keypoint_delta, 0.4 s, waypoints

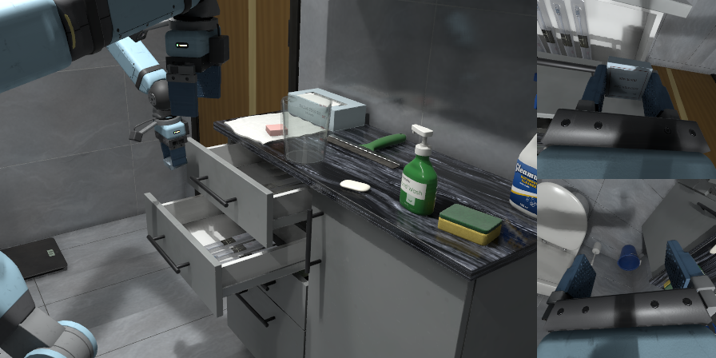R -106 214 796, 0 100 0, 23 0 97, 94. L -248 528 1359, 9 99 6, -53 0 85, 49. Camera 1331, 0 40 92, 100 -1 0

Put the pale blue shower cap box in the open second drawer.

R500500500 L500639499502501496497501503
